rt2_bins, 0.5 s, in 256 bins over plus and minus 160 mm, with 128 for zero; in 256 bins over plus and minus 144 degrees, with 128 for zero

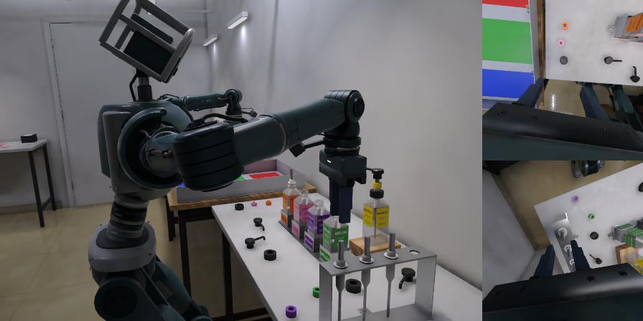R 376 -420 268, 0 0 -100, 11 99 0, 32. L 376 394 269, 1 1 -100, -15 -99 -1, 70. Base. Camera 20 -1010 524, 25 94 -21, 96 -27 -4

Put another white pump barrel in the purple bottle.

0 130 127 110 128 128 128 181 131 128 48 128 128 131 122 128 128 128
